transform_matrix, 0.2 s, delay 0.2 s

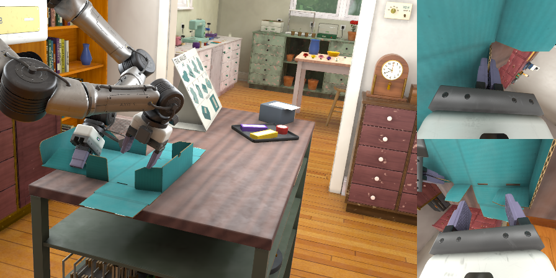R 489 -37 954, -36 0 -93, 93 1 -36, 68. L 292 -13 881, 0 -68 -73, -1 -73 68, 2. Base. Camera 967 -1057 1371, -26 91 -31, 95 30 8
right matrix: -0.008 0.933 -0.361 0.489 1.000 0.007 -0.002 -0.037 0.001 -0.361 -0.933 0.954; gripper: 0.068
left matrix: 1.000 -0.006 -0.004 0.292 -0.007 -0.733 -0.680 -0.013 0.001 0.680 -0.733 0.881; gripper: 0.002
base: 0.000 0.000 0.000

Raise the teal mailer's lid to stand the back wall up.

right matrix: -0.005 0.927 -0.375 0.488 1.000 0.006 0.000 -0.039 0.002 -0.375 -0.927 0.946; gripper: 0.070
left matrix: 0.979 0.133 -0.153 0.298 -0.006 -0.735 -0.678 -0.014 -0.203 0.664 -0.719 0.911; gripper: 0.000
